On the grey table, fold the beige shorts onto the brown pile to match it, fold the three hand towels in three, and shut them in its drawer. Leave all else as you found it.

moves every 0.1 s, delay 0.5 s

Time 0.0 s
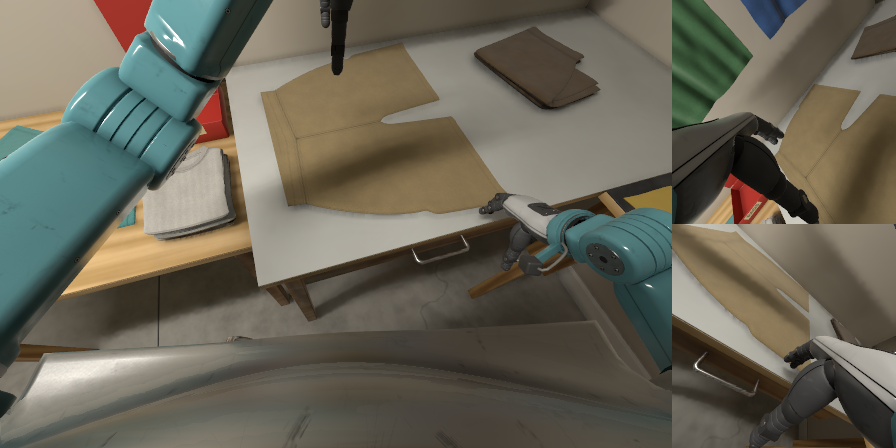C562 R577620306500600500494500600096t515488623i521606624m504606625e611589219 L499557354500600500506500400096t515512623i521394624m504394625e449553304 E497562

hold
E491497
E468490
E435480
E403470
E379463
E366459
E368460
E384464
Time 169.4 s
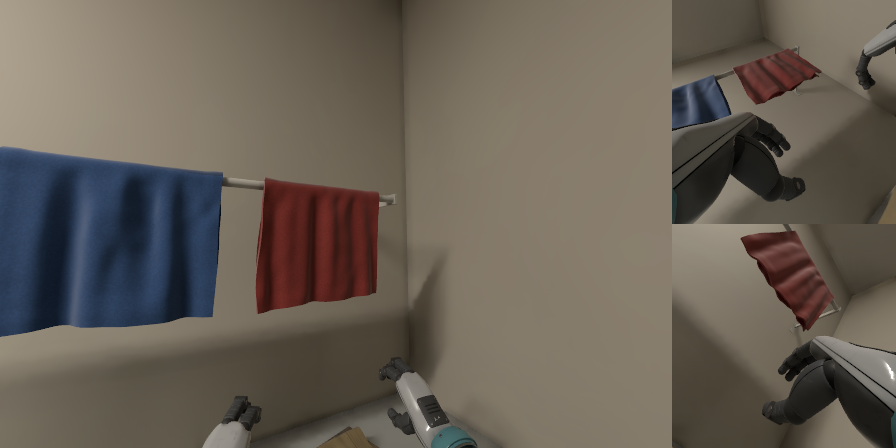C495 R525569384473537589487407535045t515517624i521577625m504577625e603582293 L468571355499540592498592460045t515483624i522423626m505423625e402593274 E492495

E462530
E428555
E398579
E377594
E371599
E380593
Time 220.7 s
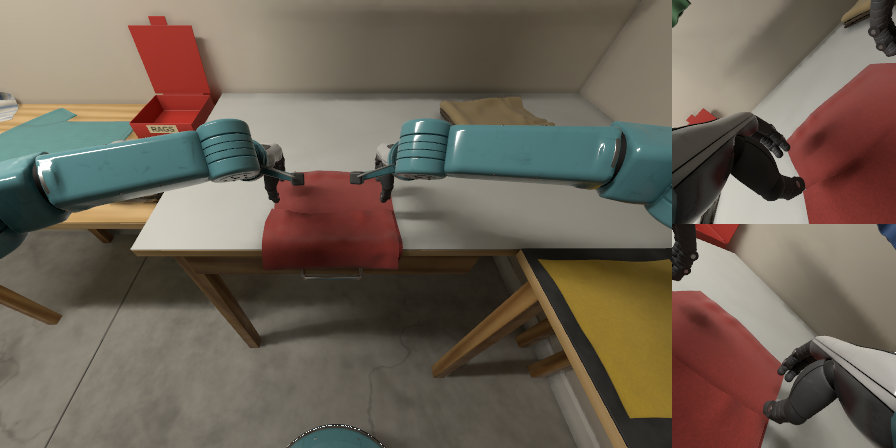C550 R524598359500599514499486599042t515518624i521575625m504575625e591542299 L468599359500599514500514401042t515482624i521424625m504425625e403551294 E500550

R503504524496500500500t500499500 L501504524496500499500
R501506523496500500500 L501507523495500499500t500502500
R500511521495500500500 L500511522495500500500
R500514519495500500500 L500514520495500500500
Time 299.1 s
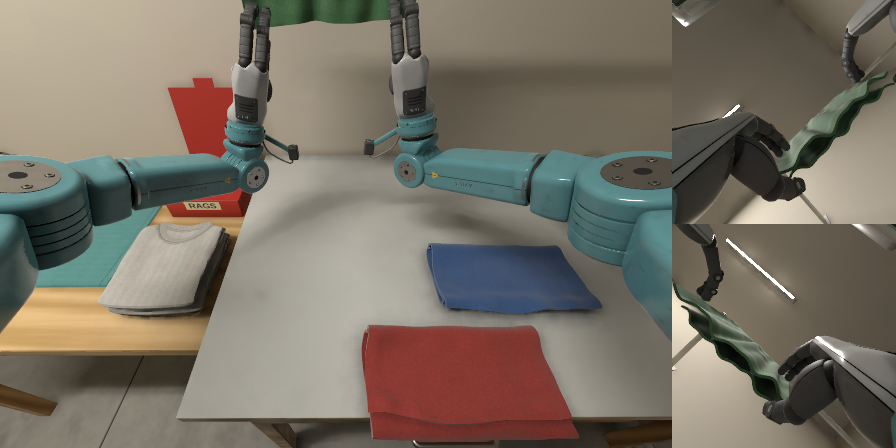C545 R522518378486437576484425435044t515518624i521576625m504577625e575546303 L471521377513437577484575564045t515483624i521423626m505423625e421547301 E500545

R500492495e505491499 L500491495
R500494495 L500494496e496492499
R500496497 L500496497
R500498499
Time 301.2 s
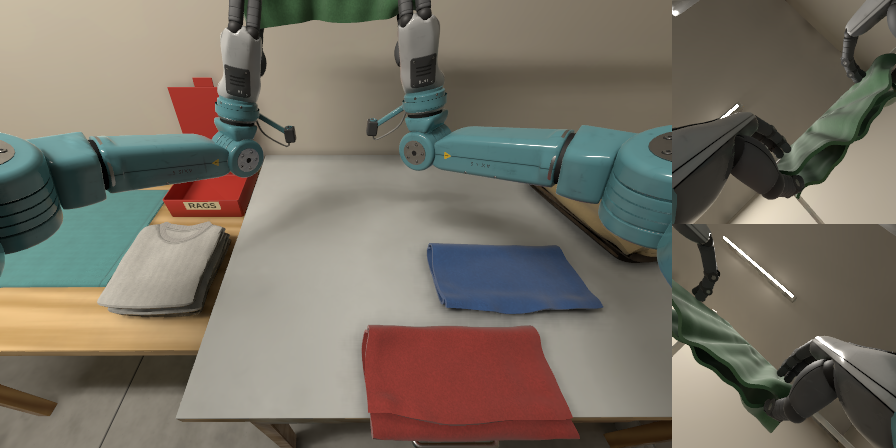C545 R523509376486437576484425435034t515522624i521571625m504571625e579540302 L471513375513437577484575564035t515478624i521430626m505427625e418541301 E500545

R500502500t500504500i500496500m500495500 Lt500496500i500506500m499505500
R500502500t500504500i500496500m500495500 L499501501t500496500i500506500m500505500
R501503501t500504500i500496500m500495500 L499502501t500496500i500506500m500506500
Rt499504500i500495500m500495500 L499502502t500496500i500507500m500506500
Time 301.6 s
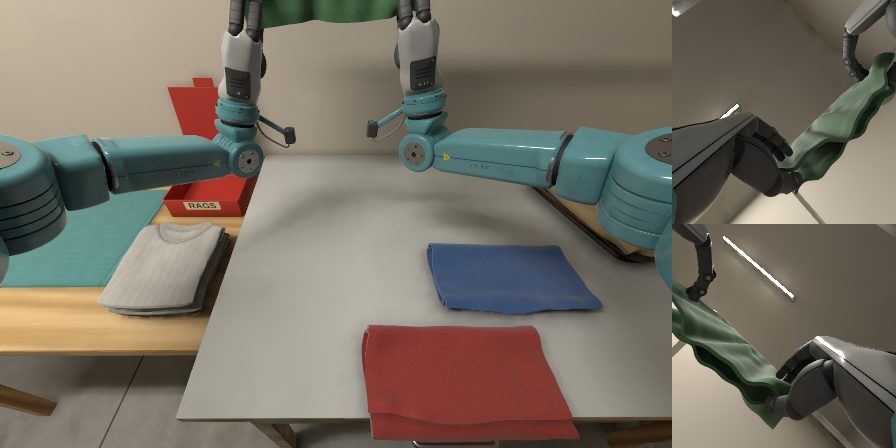C545 R523510376486437576484425435025t516526624i521567625m505566625e579540302 L471513376513437577484575564025t515474624i521436626m505433625e418542301 E500545

R501502501t499504500i500495500m500495500 L500502502t499495500i500507499m500506500
R500502500t500505500i500495500m500495500 L500502501t499495500i500508499m500506500
R500502500t500505500i500495500m500495500 L500502501t500495500i500506498m500506500
Rt500505500i500495500m500495500 Lt500494500m500506500
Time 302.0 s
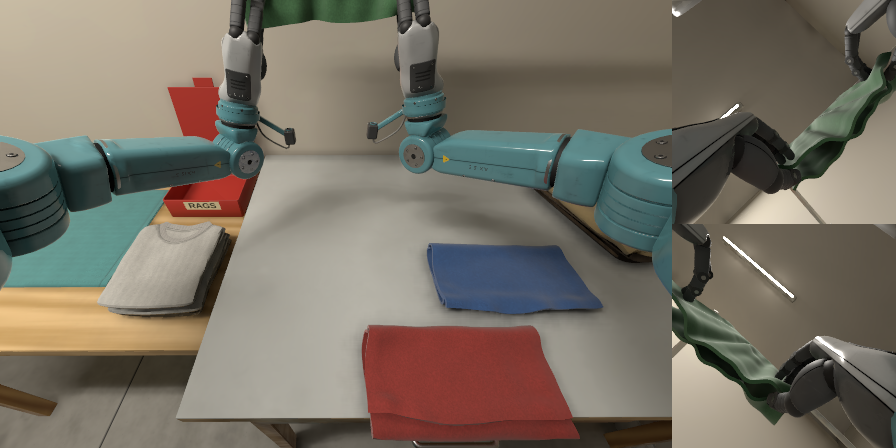C545 R523511376486437576485425435015t516531624i521562625m505560625e578541302 L471514376513437577484575564014t516470624i521443626m504439626e419542301 E500545

Rt500505500i500495500m500494500 L500501500t500495499i500502499m500506499
Rt500506500i500494500m500494500 Lt501490497i499506498m500503498
Rt500507500i500493499 Lt503476491i498514494m501507496
Rt500505498m500497498 Lt505464484i497522489m501510494
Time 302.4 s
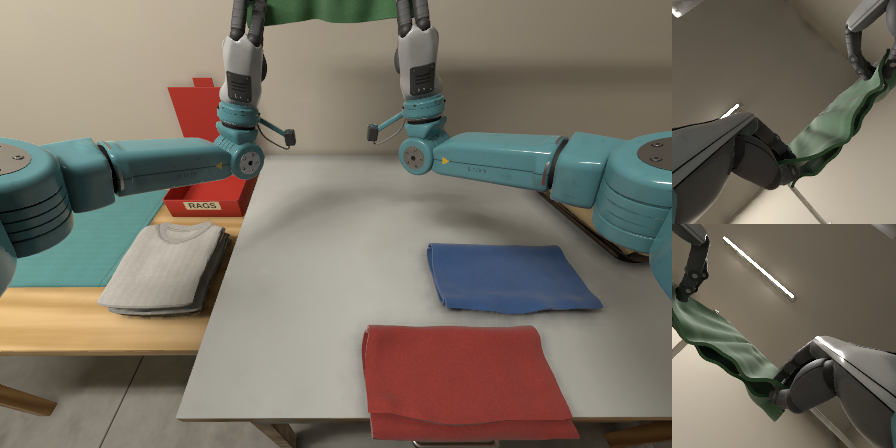C545 R523512376486437576485425435004t515536625i521556625m505554626e578542302 L471515377513437577484575564004t515467625i521450626m504446626e419543301 E500545

Rt502519494i499488496m500492496 Lt505461481i496524487m501511494
Rt503532486i498480491m501487493
Rt505542480i497474487m501485492 Li496524487
Rt505541479
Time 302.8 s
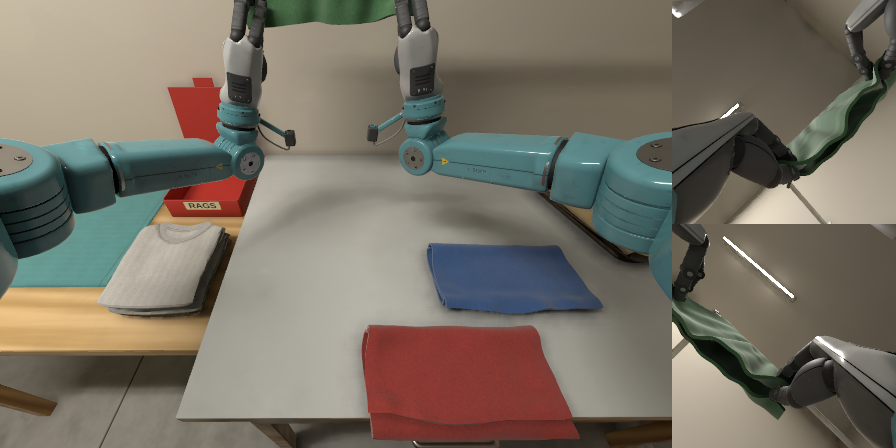C545 R523512376486437576485425435000t515537626i521553627m504551627e578542302 L471515377513437577484575564000t514466625i521451625m504451625e419543301 E500545

R501501501
hold
R500500500
hold
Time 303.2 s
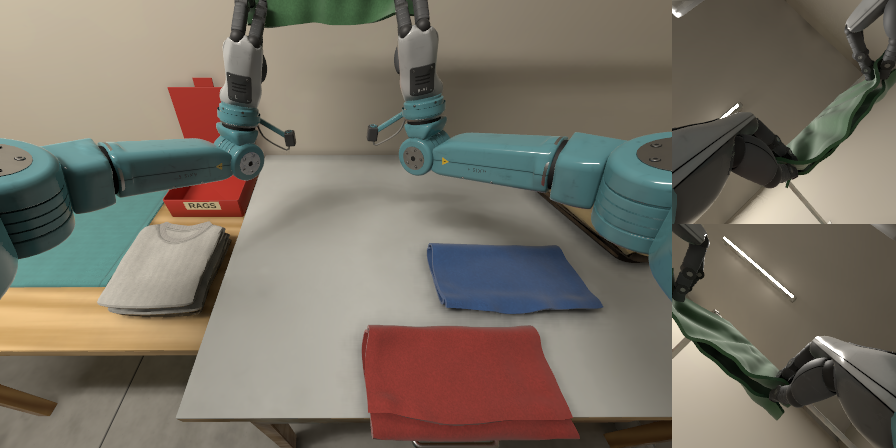C545 R523512376486437576485425435000t514537626i521552626m503548626e578542302 L471515377513437577484575564000t513464625i522452625m505452624e419543301 E500545

hold
hold
hold
hold
hold
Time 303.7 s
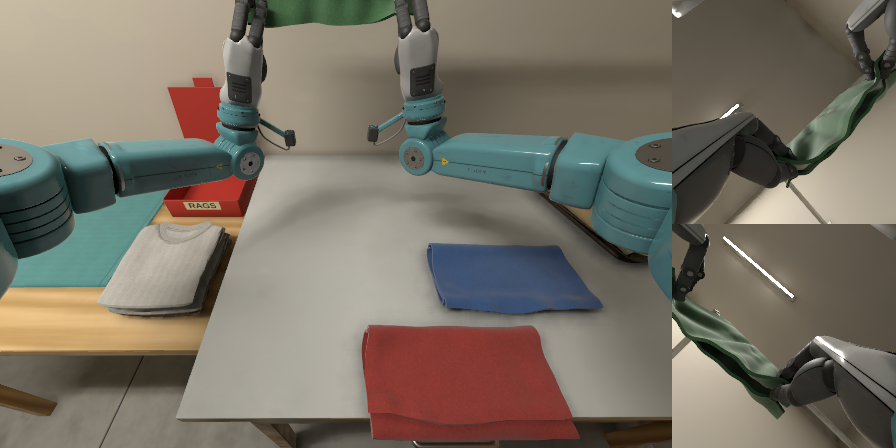C545 R523512376486437576485425435000t514538626i522552626m504548626e578542302 L471515377513437577484575564000t513464625i522452625m505452624e419543301 E500545

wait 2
B495499500
B482499500
B467499500
B455499500
B449498500
B451498500
B460498500
B474499500
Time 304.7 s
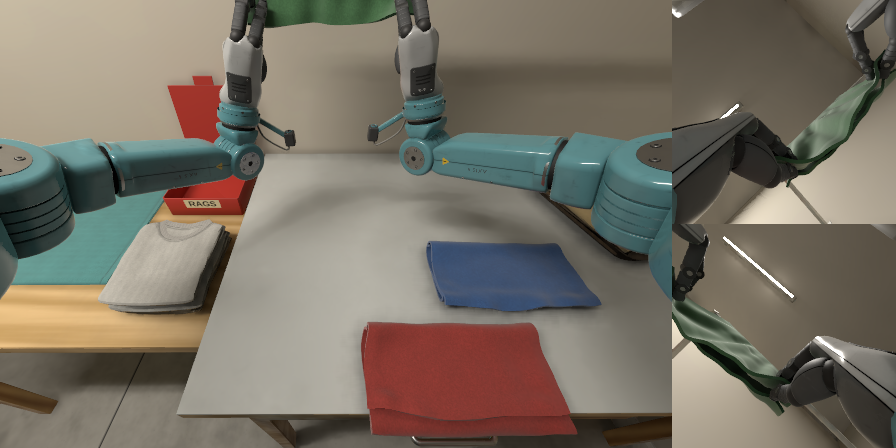C545 R523512376486437577485425436000t514538626i522552626m504548626e578542299 L471515377513437577484575564000t513464625i522452625m505452624e419543298 E500545

B490500500
hold
hold
hold
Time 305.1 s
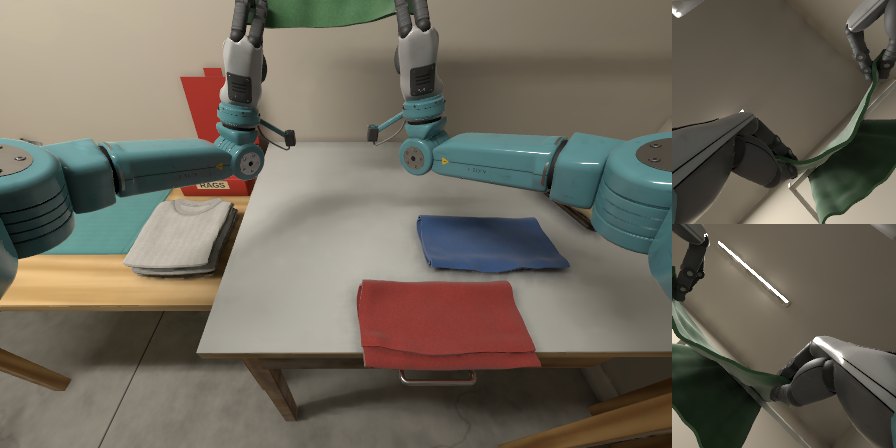C545 R523512376486437576485425435000t514538626i522552626m504548626e578542301 L471515377513437576484575564000t513464625i522452625m505452624e419543300 E500545

hold
hold
hold
hold
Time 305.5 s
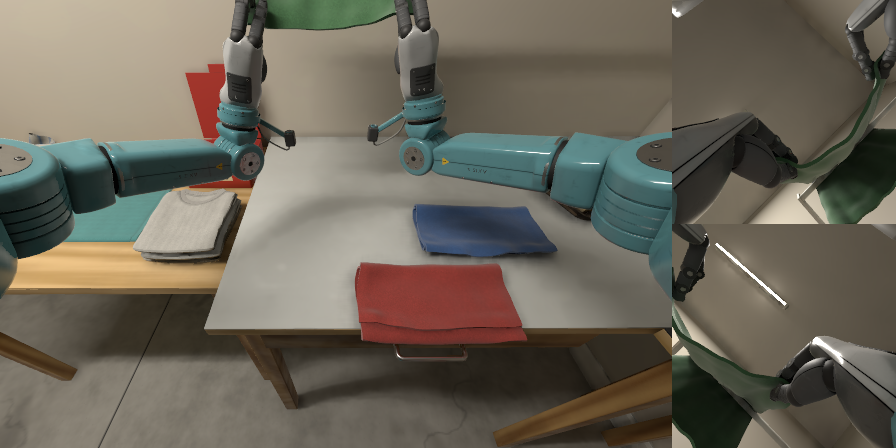C545 R523512376486437577485425436000t514538626i522552626m504548626e578542302 L471515377513437577484575564000t513464625i522452625m505452624e419543300 E500545

hold
hold
hold
hold
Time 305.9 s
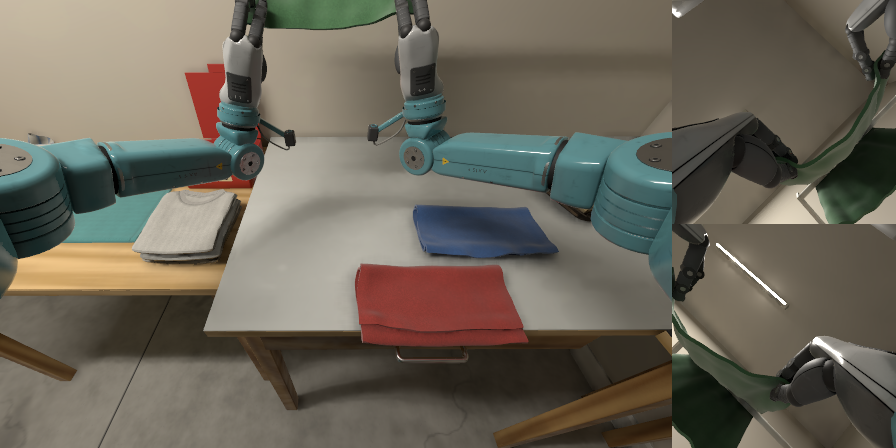C545 R523512376486437576485425435000t514538626i522552626m504548626e578542302 L471515377513437577484575564000t513464625i522452625m505452624e419543301 E500545

hold
hold
hold
hold
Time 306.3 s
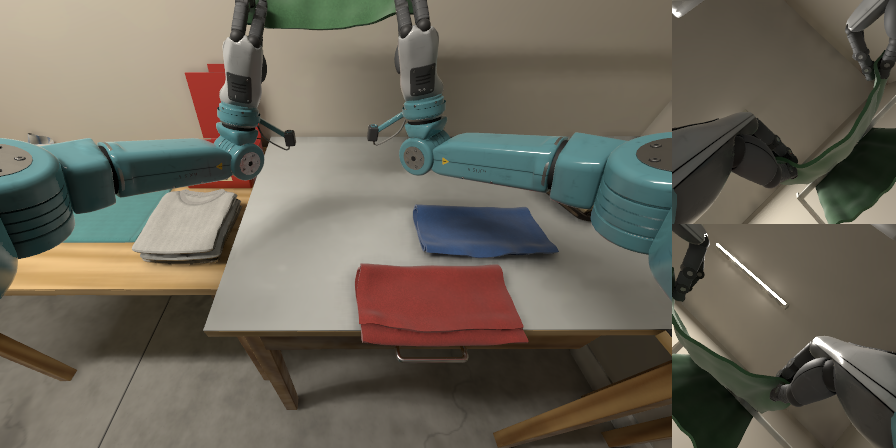C545 R523512376486437576485425435000t514538626i522552626m504548626e578542302 L471515377513437577484575564000t513464625i522452625m505452624e419543301 E500545

hold
hold
hold
R500497495498500500500 L500496495498500500500
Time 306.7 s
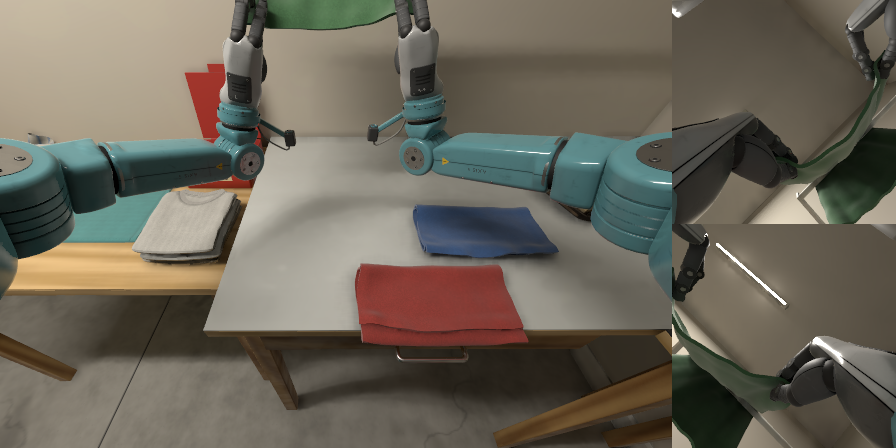C545 R523512376486437576485425435000t514538626i522552626m504548626e578542302 L471515377513437577484575564000t513464625i522452625m505452624e419543301 E500545

R501493490495501501500 L500492489495499499500
R502488484493502501500 L501488483493498499500
R501487480491502501500 L502486480492498499500
R501484477490502502500 L501483476490499498500
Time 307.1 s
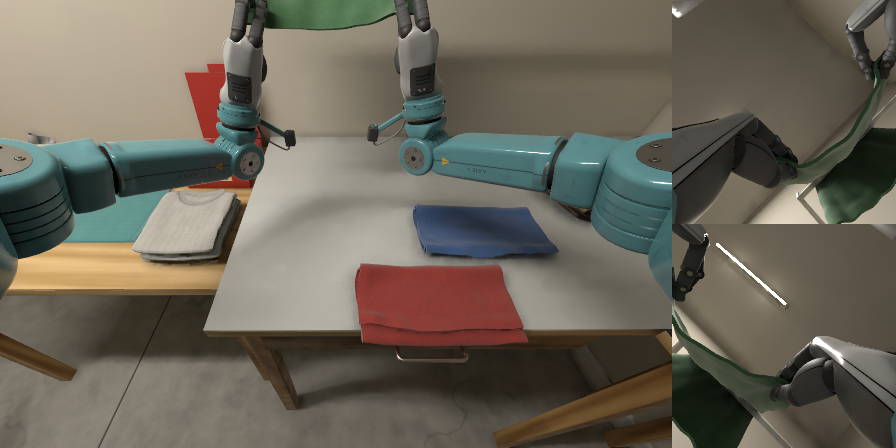C545 R523512376486437576485425435000t514538626i522552626m504548626e578542302 L471515377513437577484575564000t513464625i522452625m505452624e419543301 E500545

R502482474489502502500e525484488 L501480473488499498500e475482487
R502482471488502502500e524482487 L501480470487498498500e478481486
R501482470487502502500 L502480470487498498500e481484487
R501483471487502502500 L501481470487498498500e483485487
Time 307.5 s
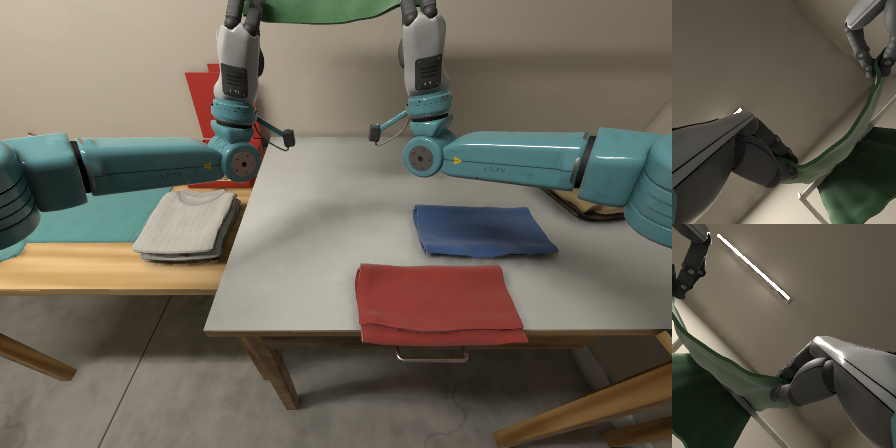C545 R524508370488445583484419444000t514538626i522552626m504548626e587537299 L471511371510445583483581556000t513464625i522453625m505452624e410538298 E500545

R501483472487502502500 L501482471487498498500e488485489
R501484472486502502500 L501482471487498498500e491484490
R501484471486502502500 L501483471486498498500e494483491
R501485471486502502500 L500483471486498498500e494481491
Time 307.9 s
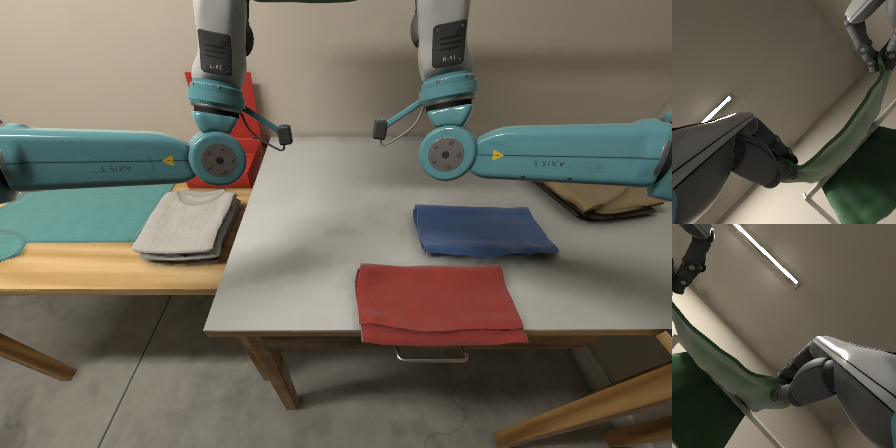C545 R525500357493463593486408462000t514538626i522551626m504548626e597530294 L471502357506463593485592537000t513464625i522453625m505452624e400531292 E500545

R501485472486502502500e502488496 L499484471486498498500e497480491
R501486472486502502500e501481492 L500484472486498498500e499478492
R502488473486501502500e499476491 L500486474486499498500e501479491
R501487475487501502500e497476491 L500487475487499498500
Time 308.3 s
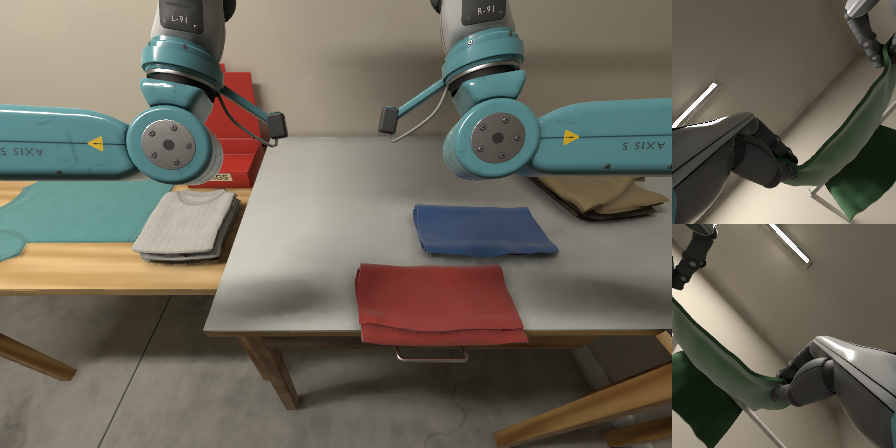C545 R526494345497483598488402482000t514538626i522551626m504548626e602524289 L472495345502483599488598517000t513464625i522453625m505452624e396524287 E500545

R501489477488501502500 L500488476488498498500
R501492481489502502500 L500491481489498498500
R501494484491501501500 L499493485491499499500
R500495488494501501500 L499495488494500499500
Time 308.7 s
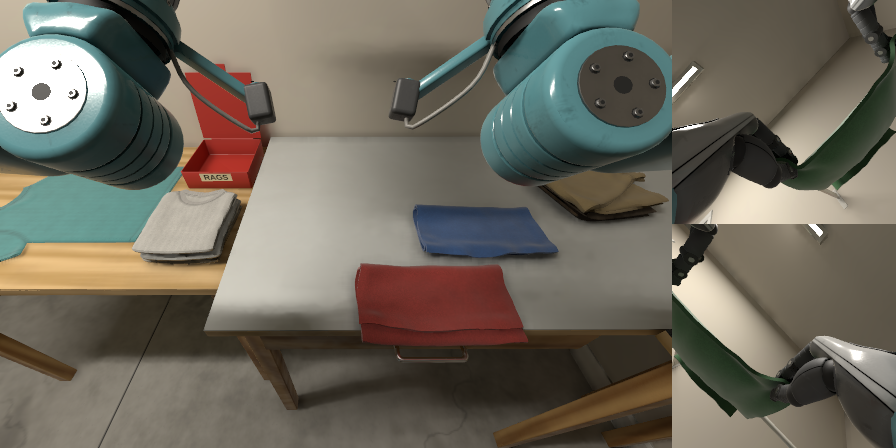C545 R526489333499503600490401503000t514538626i522551626m504548626e603515285 L471489333500503600490599497000t513464625i522453625m505452624e395515283 E500545

R500496491496501501500 L500495491496499499500
L500498496
R501500499499500500500 L500499499499500500500
hold
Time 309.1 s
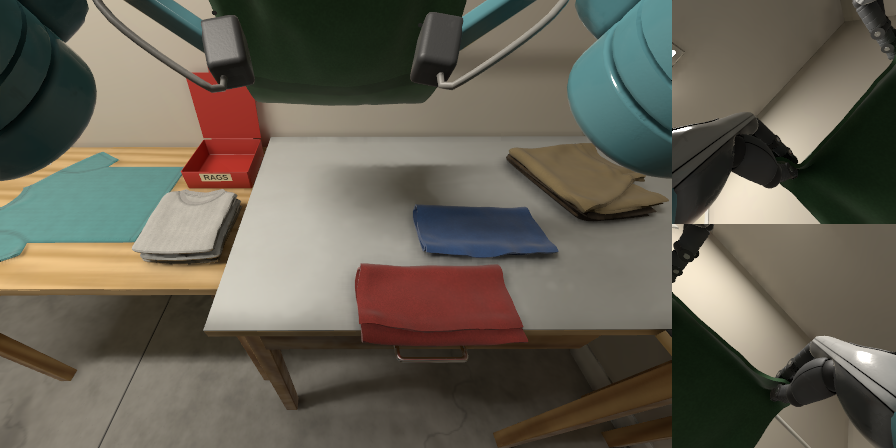C545 R527487326500517599492402517000t514538626i522551626m504548626e601509283 L471487326498517599492598483000t513464625i522453625m505452624e397508281 E500545

hold
hold
hold
hold
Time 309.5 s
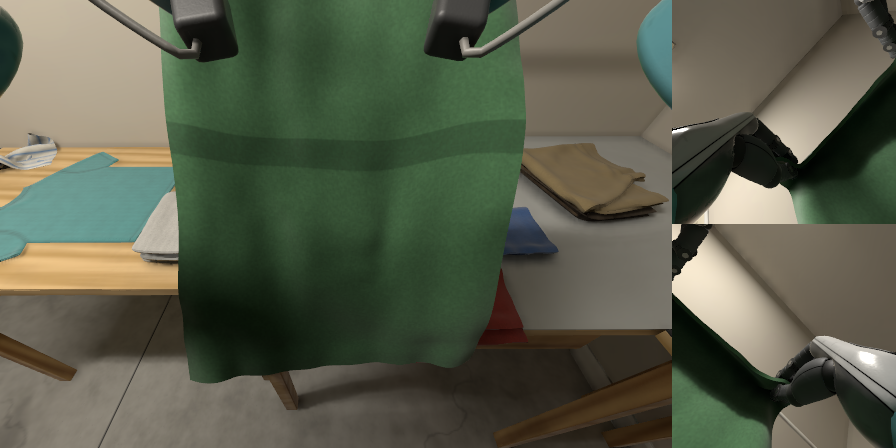C545 R527486324501520598493402520000t514538626i522551626m504548626e601507283 L471486323498521598493598479000t513464625i522453625m505452624e398506280 E500545

R500500501 L499500501
L499500502
hold
R500499500
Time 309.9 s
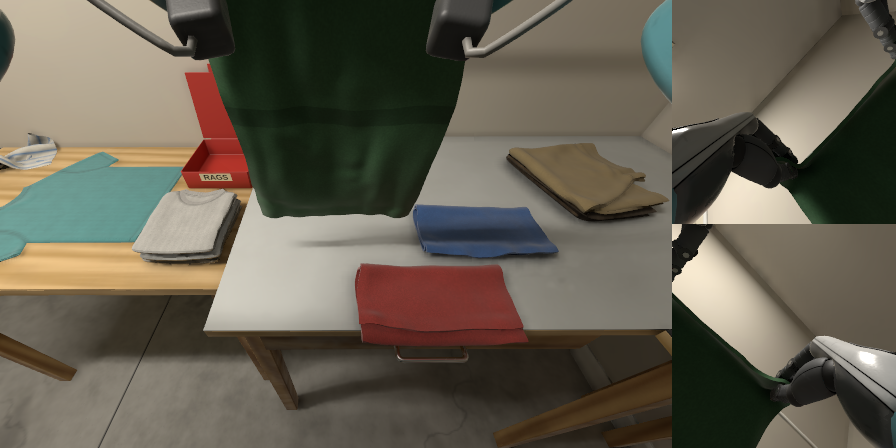C545 R527486324501520598493402520000t514538626i522551626m504548626e601507283 L471486323498521598493598479000t513464625i522453625m505452624e398506280 E500545

hold
R500500500
hold
hold
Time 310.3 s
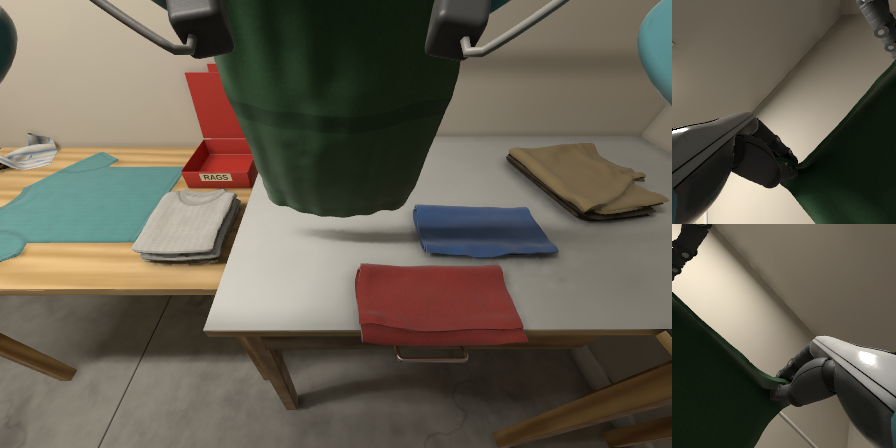C545 R527486324501520598493402520000t514538626i522551626m504548626e601507283 L471486324498521598493598479000t513464625i522453625m505452624e397506280 E500545

hold
hold
hold
hold
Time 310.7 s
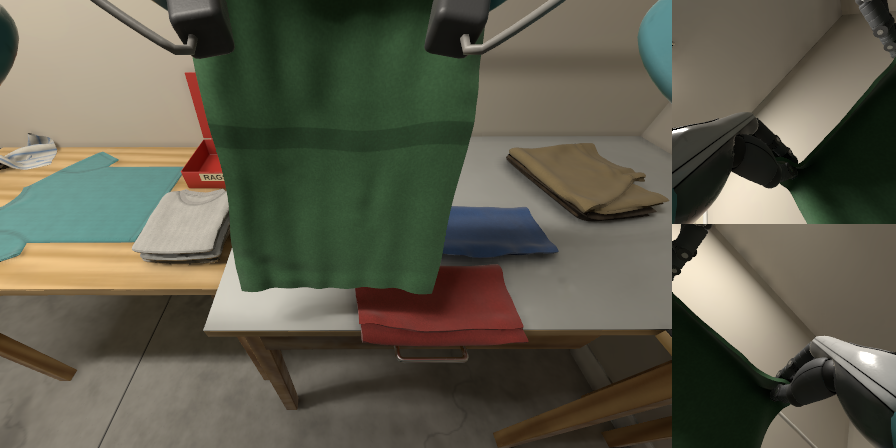C545 R527486324501520598493402520000t514538626i522551626m504548626e601507283 L471486324498521598493598479000t513464625i522453625m505452624e397506280 E500545

hold
hold
hold
hold
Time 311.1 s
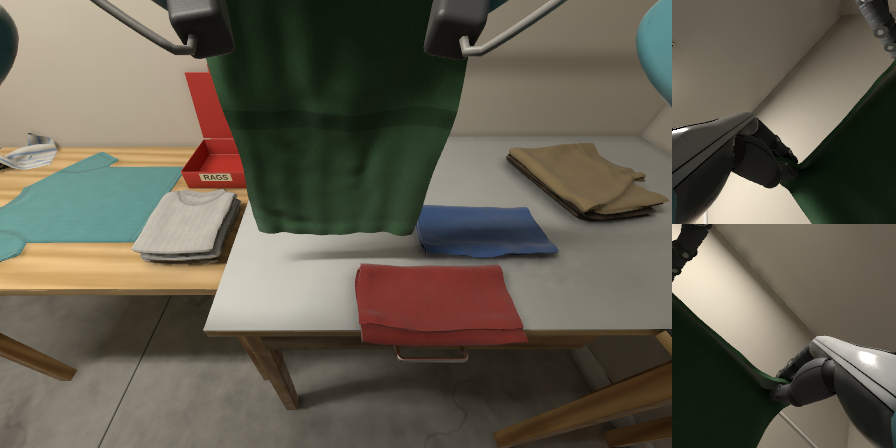C545 R527486324501520598493402520000t514538626i522551626m504548626e601507283 L471486324498521598493598479000t513464625i522453625m505452624e397506280 E500545

hold
hold
hold
B506499500
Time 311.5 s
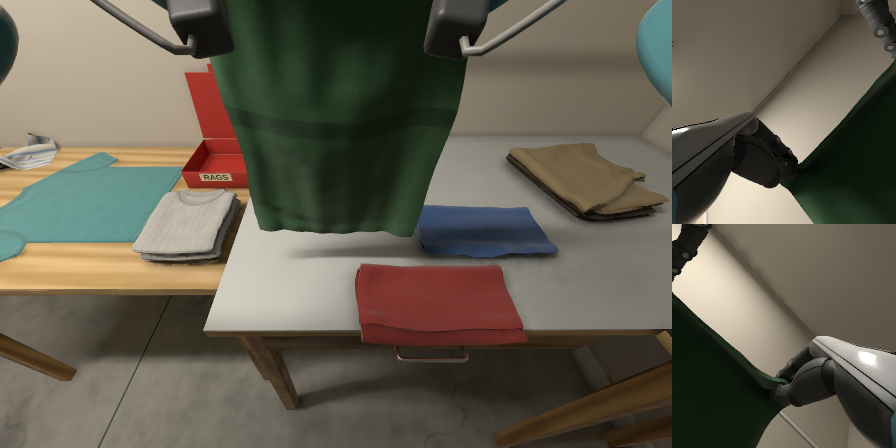C545 R527486324501520598493402520000t514538626i522551626m504548626e601507283 L471486324498521598493598479000t513464625i522453625m505452624e397506280 E500545

B520497500
B535494501
B544492501
B544492501
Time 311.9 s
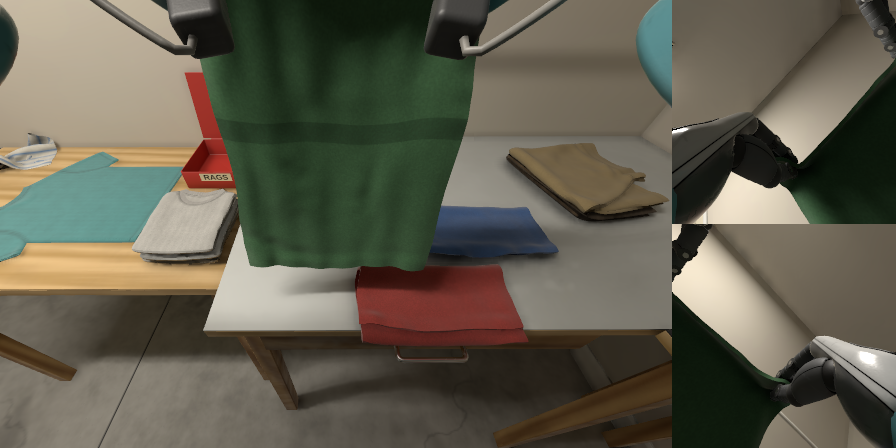C545 R527486324501520598493402520000t514538626i522551626m504548626e601507283 L471486324498521598493598479000t513464625i522453625m505452624e397506280 E500545

B537494501
B523496501
hold
hold
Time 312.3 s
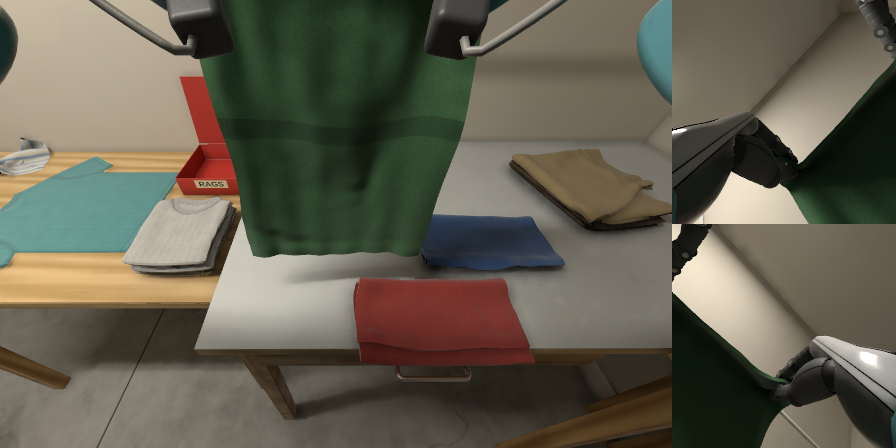C545 R527486324501521598493402521000t514538626i522551626m504548626e600507280 L471486324498521598493598479000t513464625i522453625m505452624e397506277 E500545

hold
hold
hold
hold
